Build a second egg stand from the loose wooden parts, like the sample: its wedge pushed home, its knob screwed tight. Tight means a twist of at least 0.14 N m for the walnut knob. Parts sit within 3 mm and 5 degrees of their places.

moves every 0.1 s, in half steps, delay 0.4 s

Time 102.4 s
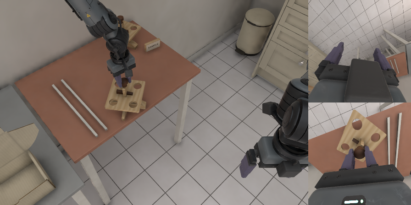C554 R474696420500600500418500443032e433561416 L570646308500600500400500499094e622620375

R500500500500618500500
R500500500500618500500
R500500500501618502500
R500500500501618502500
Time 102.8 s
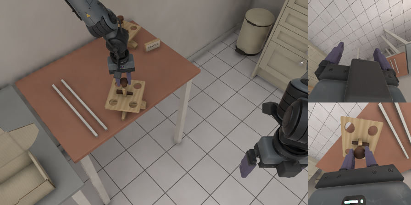C554 R474696420500600500400500505032e432561416 L570646308500600500400500499094e622620375

R500500500500618500500
R500500500500618500500
R500500500500618500500
R500500500502618499500
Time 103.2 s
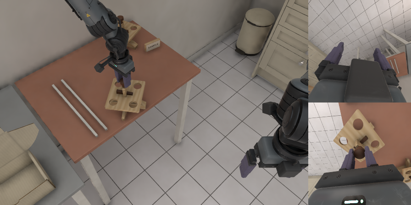C554 R474696420500600500441500581032e433561417 L570646308500600500400500499094e622620375

R500500500502618499500
R500500500500618500500
R500500500500618500500
R500500500502618499500
